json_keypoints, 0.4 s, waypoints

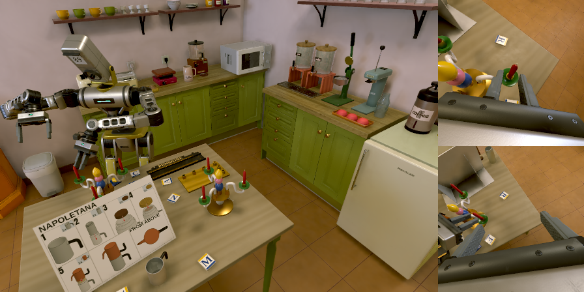R 462 -196 342, 68 17 -71, 25 -97 1, 110. L 510 -11 206, 62 -32 -72, -47 -88 -2, 30. Base. Camera 1444 684 914, -84 -2 -55, 0 100 -3
{"right": {"points": [379.9, -216.9, 427.0, 445.8, -133.7, 341.4, 477.9, -259.2, 342.2]}, "left": {"points": [435.6, 27.3, 291.8, 498.5, -32.9, 205.4, 522.1, 11.3, 206.3]}, "base": [0.0, 0.0, 0.000]}

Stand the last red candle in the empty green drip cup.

{"right": {"points": [379.8, -216.7, 428.0, 445.7, -133.5, 342.4, 477.8, -259.0, 343.2]}, "left": {"points": [405.1, 88.3, 349.6, 455.5, -4.5, 263.4, 508.8, 113.6, 264.7]}, "base": [-0.1, 0.0, 0.000]}
